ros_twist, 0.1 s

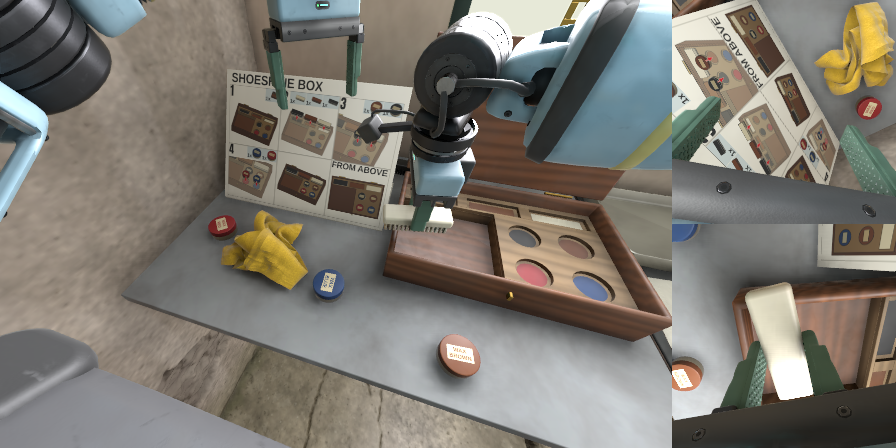R 535 -17 127, 10 -2 -99, 98 16 10, 34. L 621 172 260, -1 0 -100, -70 71 0, 110. Base. Head 17 46. Camera 224 23 401, 66 20 -72, 29 -96 0

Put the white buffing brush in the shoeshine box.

right_twist: {linear: {x: 0.079, y: -0.215, z: 0.020}, angular: {x: 0.01, y: -0.09, z: -0.07}}
right_gripper: {position: 0.000}
left_twist: {linear: {x: 0.000, y: 0.000, z: 0.000}, angular: {x: 0.00, y: 0.00, z: 0.00}}
left_gripper: {position: 0.110}
cmd_vel: {linear: {x: 0.000, y: 0.000}, angular: {z: 0.00}}
head: {pan: 0.00, tilt: 0.00}
